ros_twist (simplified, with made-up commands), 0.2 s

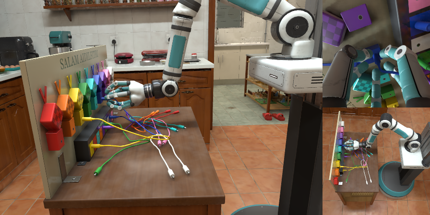R 738 -86 938, 99 -1 -15, -4 95 -31, 33, tips 0 -24 147, 24 -8 146, 14 20 147, -15 20 147, -23 -8 146. Base. Camera 515 908 1184, 1 -96 -28, -100 0 -4

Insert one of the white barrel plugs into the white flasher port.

twist: {linear: {x: -0.113, y: 0.006, z: 0.029}, angular: {x: 0.09, y: 0.22, z: -0.06}}
gripper: {position: 0.033}
thumb: {thumb_x: 0.000, thumb_y: 0.000, thumb_z: 0.000}
index: {index_x: 0.000, index_y: 0.000, index_z: 0.000}
middle: {middle_x: 0.000, middle_y: 0.000, middle_z: 0.000}
ring: {ring_x: 0.000, ring_y: 0.000, ring_z: 0.000}
little: {little_x: 0.000, little_y: 0.000, little_z: 0.000}
cmd_vel: {linear: {x: 0.000, y: 0.000}, angular: {z: 0.00}}
